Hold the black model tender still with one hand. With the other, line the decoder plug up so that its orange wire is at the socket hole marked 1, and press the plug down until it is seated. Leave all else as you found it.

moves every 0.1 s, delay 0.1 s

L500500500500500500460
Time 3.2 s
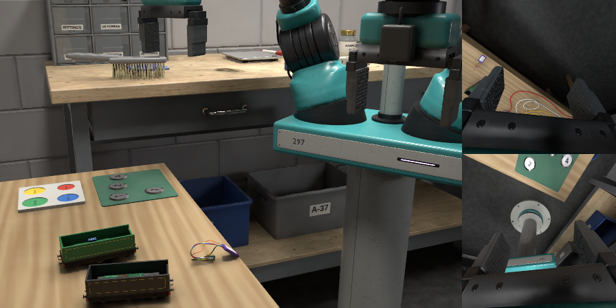C518 R475531468500600500416500555094 L551539388500600500583500445094

L493505500499503501460
L483513500499506502460
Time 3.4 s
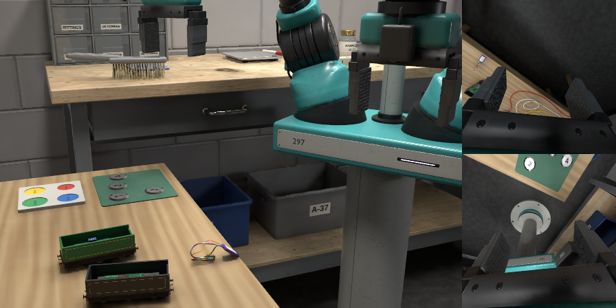C518 R475531468500600500416500555094 L550539388500600500583500444084

L470524501498511504460
L459533502496516506460
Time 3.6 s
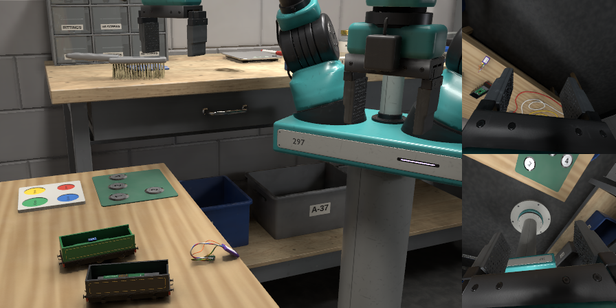C518 R475531468500600500416500555094 L545543388498600499580501440066

L452540505496518507465
L453540508496518508500
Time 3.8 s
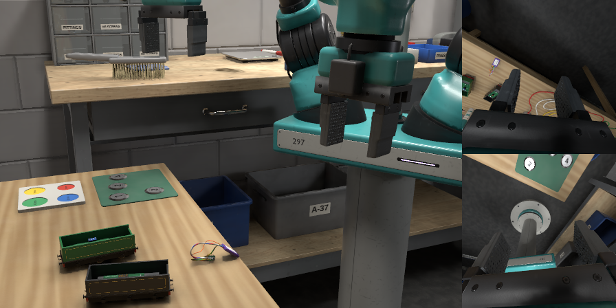C518 R475531468500600500416500555094 L535551388493600496571502429048

L452541510495519508500
L453540512495519508500
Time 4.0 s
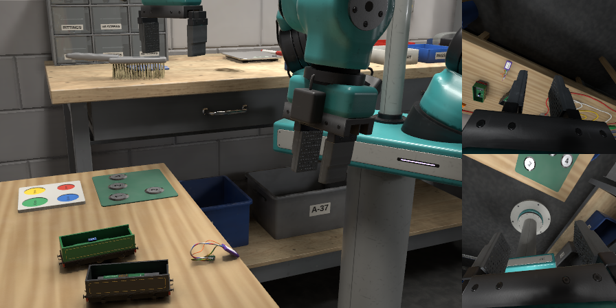C518 R475531468500600500416500555094 L525560390487599494560504420030

L458539512496517507500
L465538511496514506500
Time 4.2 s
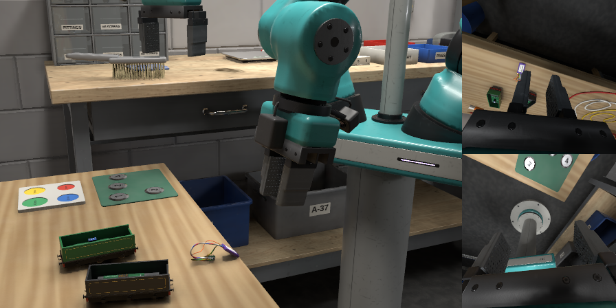C518 R475531468500600500416500555094 L517567392482598493551504414026

L475532508497509505500
L488522503
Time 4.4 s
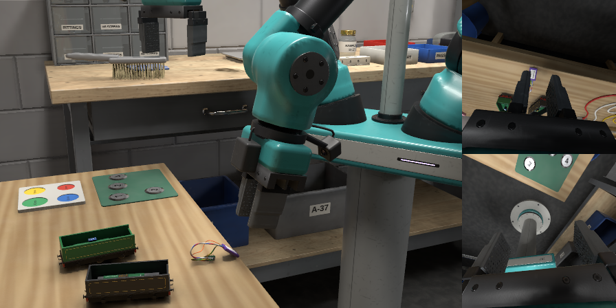C518 R475531468500600500416500555094 L508577394477597493540503408026

L495513500
hold
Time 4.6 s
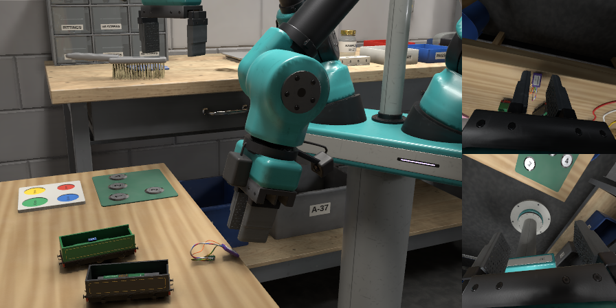C518 R475531468500600500416500555094 L506580395475597493538503408026

L500501500
hold
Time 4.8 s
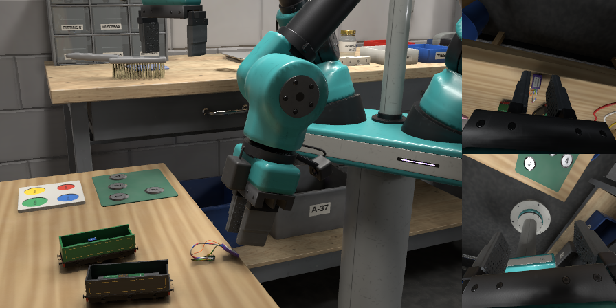C518 R475531468500600500416500555094 L506582395475597493538503408026

hold
L499502500
L496507499
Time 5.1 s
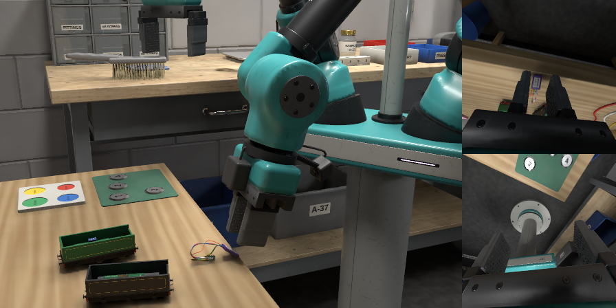C518 R475531468500600500416500555094 L506582395475597493538503408026

L495510499
L496510499
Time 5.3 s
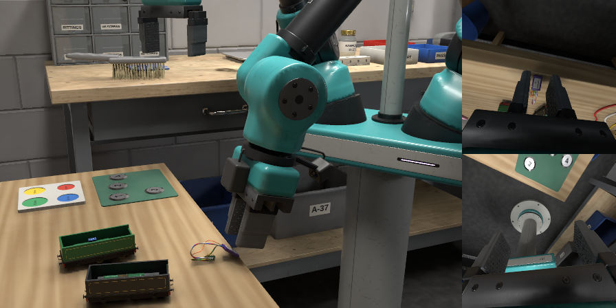C518 R475531468500600500416500555094 L505583394475597493538503408026

L497508499
L498506499
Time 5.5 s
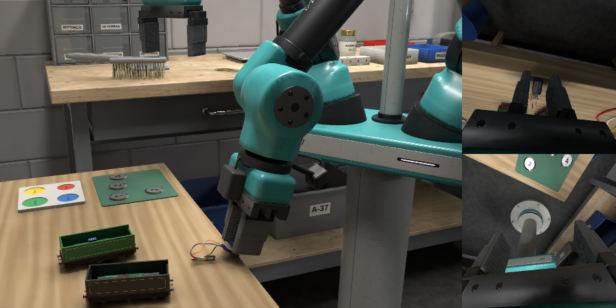C518 R475531468500600500416500555094 L504585394475597493538503408026

L499504500
hold
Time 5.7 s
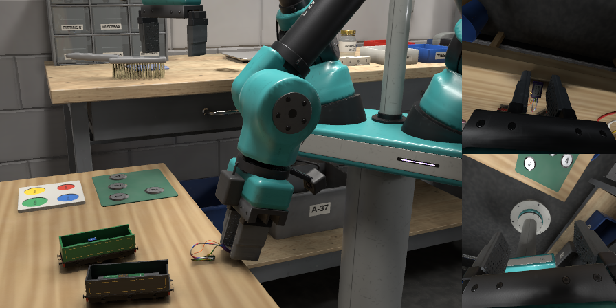C518 R475531468500600500416500555094 L504587394475597493538503408026

L500500500
L500499499500501500485
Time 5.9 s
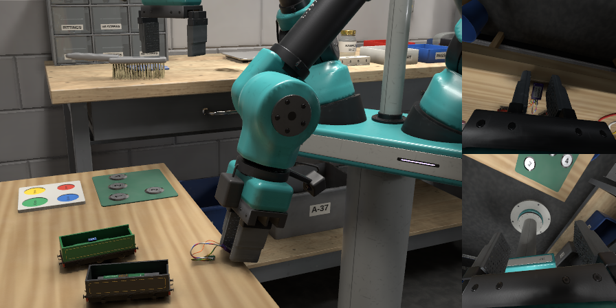C518 R475531468500600500416500555094 L504587394475597493538503408026

hold
L500500500
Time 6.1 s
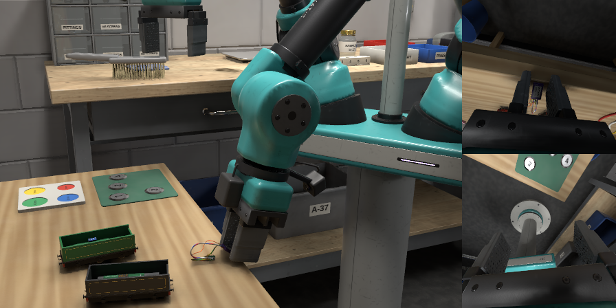C518 R475531468500600500416500555094 L504587394475597493538503408026

hold
hold
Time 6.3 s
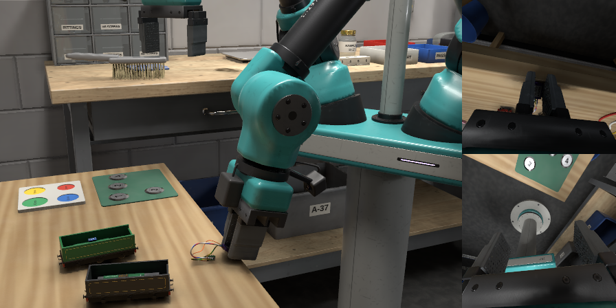C518 R475531468500600500416500555094 L504587394475597493538503407015

L500500500500500500496
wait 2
R500500500500500500460 L500494500
R500500500500500500460 L500486500
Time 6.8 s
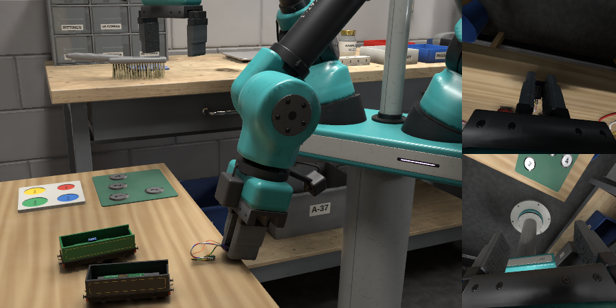C518 R475531468500600500416500555094 L504587394475597493538503407014

R500500500500500500460 L500473502
R500500500500500500460 L501463503
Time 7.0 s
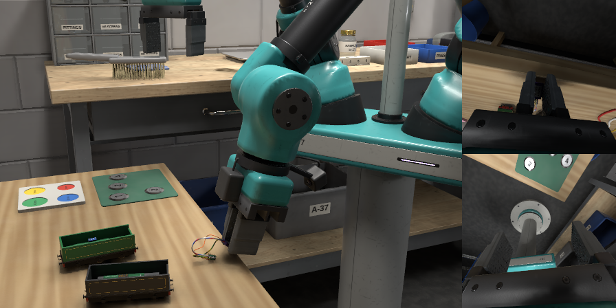C518 R475531468500600500416500555083 L504584394475596493538503407014

R500500500500500500460 L503456504
R500500500500500500460 L504455504
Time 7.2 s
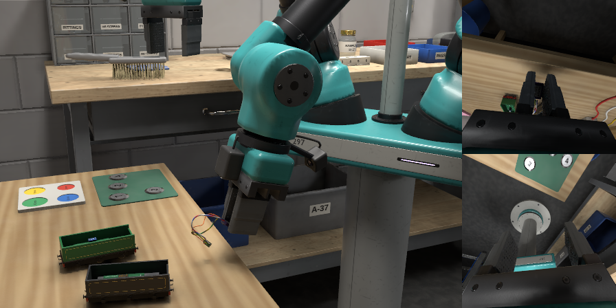C518 R475531468500600500416500555065 L504576395475596492538503407014

R500500500500500500460 L502461504
R500500500500500500467 L501472503
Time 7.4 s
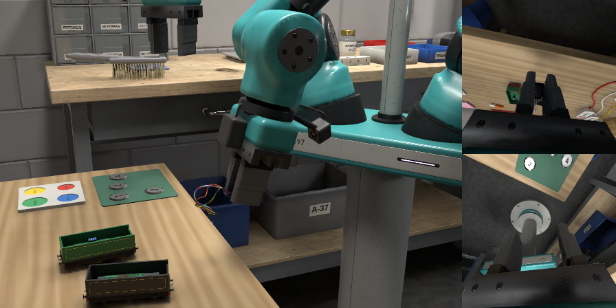C518 R475531468500600500416500555047 L505566396475596493538503407014

L501486502
hold
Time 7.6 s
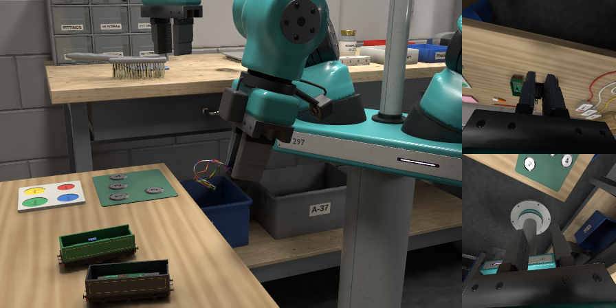C518 R475531468500600500416500555029 L505559396475596493538503407014

hold
hold
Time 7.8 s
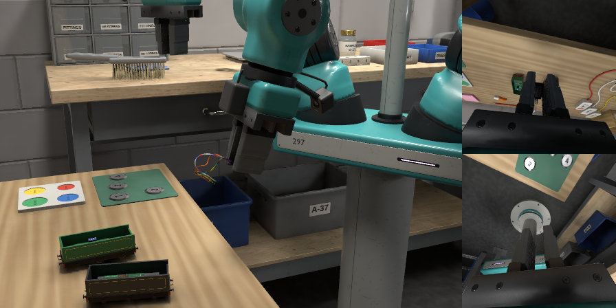C518 R475531468500600500416500555014 L505558397475597493538503407014

hold
hold
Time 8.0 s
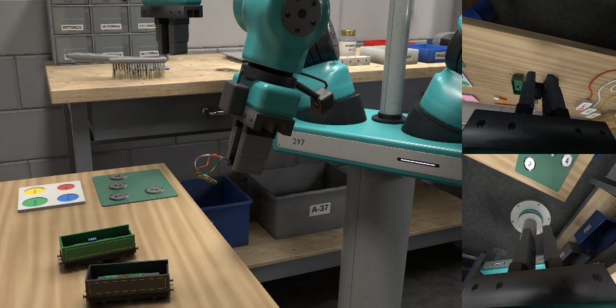C518 R475531468500600500416500555014 L505558397475597493538503407014

hold
hold
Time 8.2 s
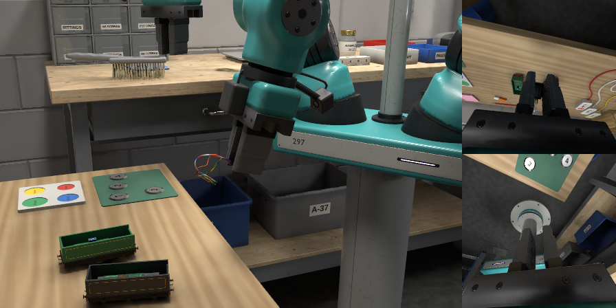C518 R475531468500600500416500555014 L505558396475597493538503407014

R501501494499500499500 L501501501503493501500
R502502488498499497500 L502501503507486503500
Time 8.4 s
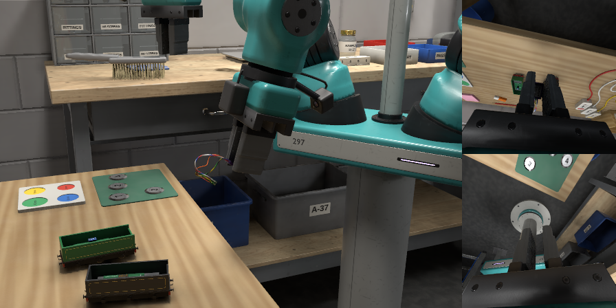C518 R475531468500600500416500555014 L505558396475597493538503407014

R502503481497499495500 L502502506512479506500
R502503476495499494500 L502503507515474507500
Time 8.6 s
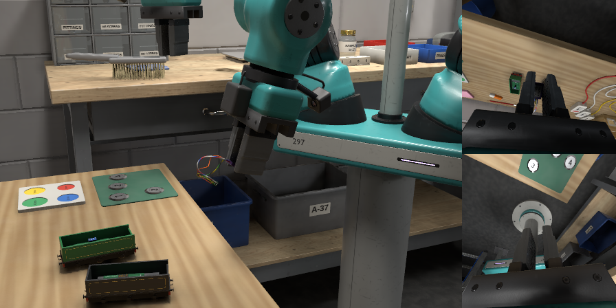C518 R476531465502600499416502554014 L505559397473596495547508412014

R503503473495498494500 L502503507517471507500
R504503474495498494500 L502502507517471507500
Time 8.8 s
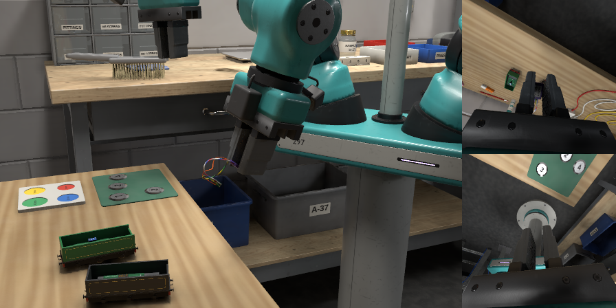C518 R476532460507600496416508554014 L506559399469595499562520424014

R504503473494498493500 L501501507518471506500
R504503473494499494500 L500499507519472505500
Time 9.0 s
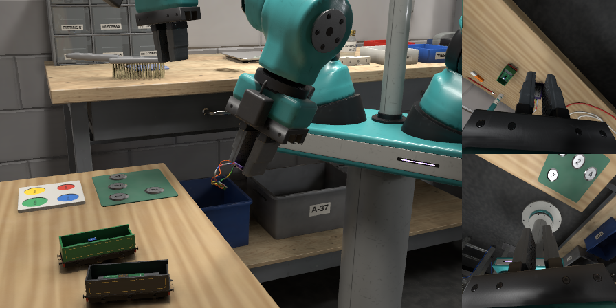C518 R477533454512599493416514552014 L506560400463593504576533444014

R504503473494499494500 L499498505519472505500
R504502474494498494500 L499498504518472506500
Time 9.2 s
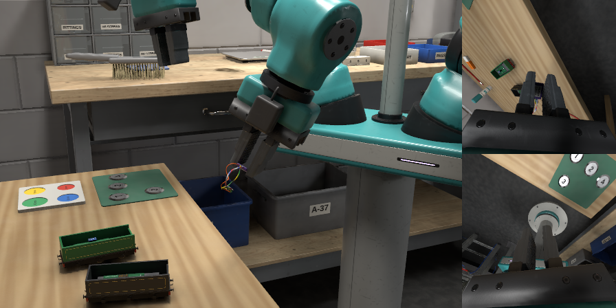C518 R478533448517598488416520551014 L506560402458590508584543467014

R504503473493498494500 L498497504519472505500
R504503473493499495500 L498496504520472505500
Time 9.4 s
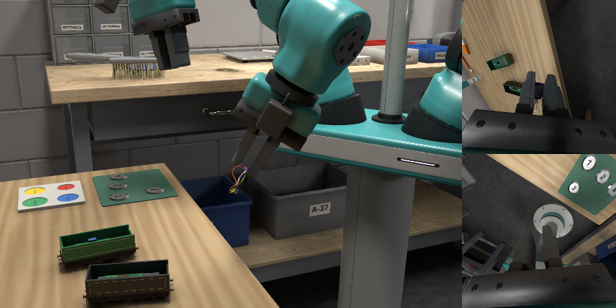C518 R479534443521596484417526548014 L506559403451587510586549491014

R504502473493499495500 L497496503520473505500
R504502474493498495500 L497495502520473505500
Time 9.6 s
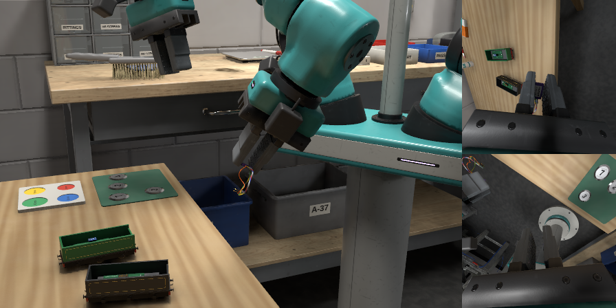C518 R480535437525595480417532546014 L505559404446583512584552517014

R504502474493499495500 L497495501521473504500
R504501473493499495500 L497494500521474504500
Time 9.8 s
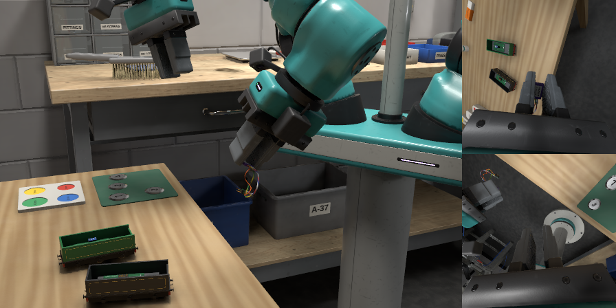C518 R481535432528593476418536544014 L505558404441580512578552536014

R504501473492499496500 L496493499522474505500
R504501474492499496500 L496493498522474505500
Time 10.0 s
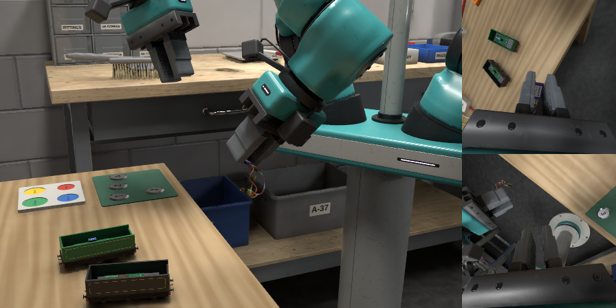C518 R482535425533590471419543541014 L504556404435575512563545564014

R504501473492499496500 L497492498523474505500
R504501473492499496500 L497492497523475505500
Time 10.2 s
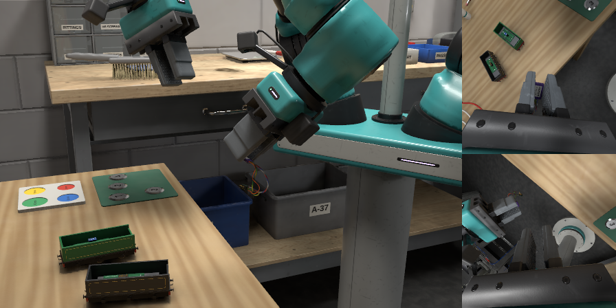C518 R483535421535588467420546538014 L503555404431571511551537578014

R504501474492499496500 L497491496522476505500
R504500474491499496500 L497491495523476505500
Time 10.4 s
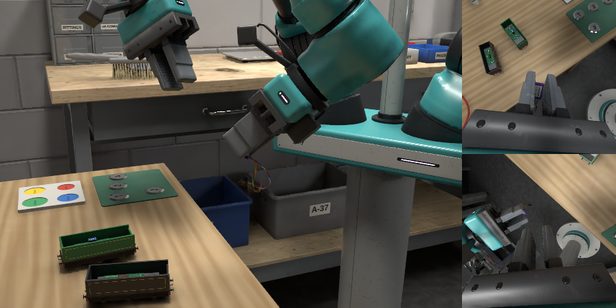C518 R485536413539584461422552534014 L502553403425565508528520594014

R504500474491499496500 L497491494524476505500
R503501476492499497500 L497491493524476506500
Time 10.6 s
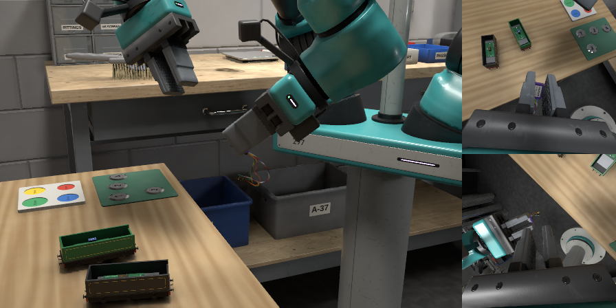C518 R486536408542580457423557529014 L502551402421561505510504599014

R504504484495500498500 L498491492523477506500
R506507492 L498490492524477506500
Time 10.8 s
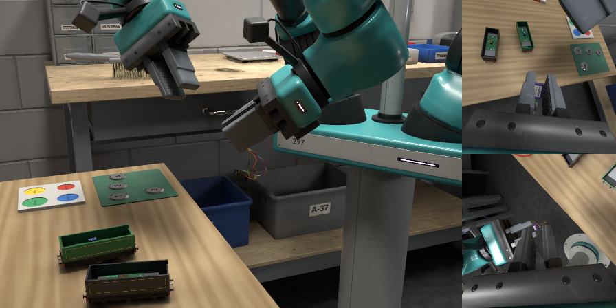C518 R487536402544576452424560525014 L501549401418557501491486599014

R506509496 L499490491525477507500
R506509497 L499490490525477507500
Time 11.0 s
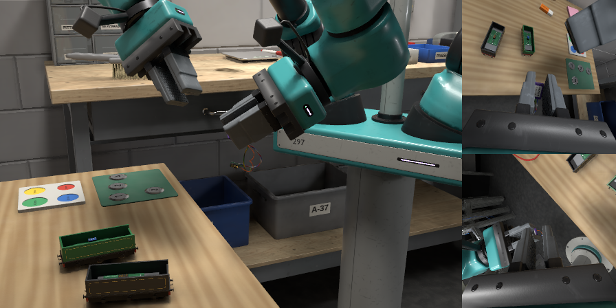C518 R487537400545575451425561525014 L501548399416554497479472594014

R507509497 L499490489525478507500
R506508497 L500490489524479508500
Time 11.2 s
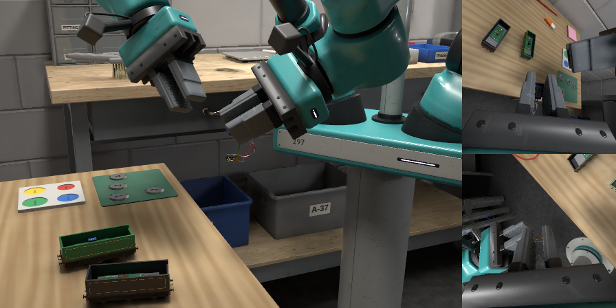C518 R489540400545575451425561525014 L500545397414550490462449577014

R505507497 L501492491519483507500
R503505498 L501494493514488505500
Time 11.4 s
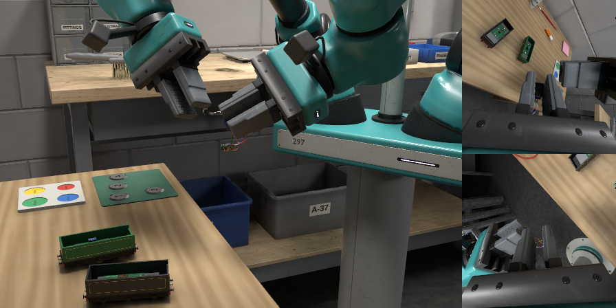C518 R491541399545575451425561525014 L500543394413546485455434560014

R502503499 L500497496507494502500
hold
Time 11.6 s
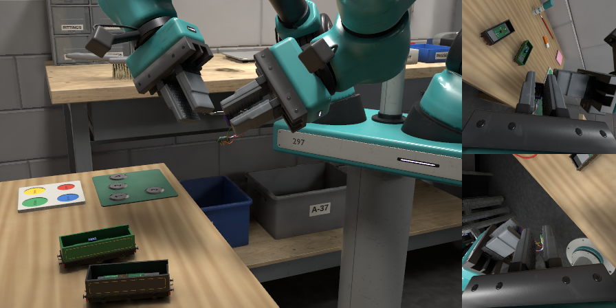C518 R491543398545575451425561525014 L501541393412545482452426548014

L499500501500500500500
hold
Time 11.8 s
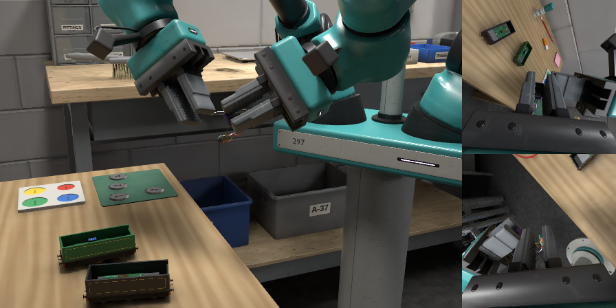C518 R492543398545575451425561525014 L501541393412545481452425546014

hold
hold
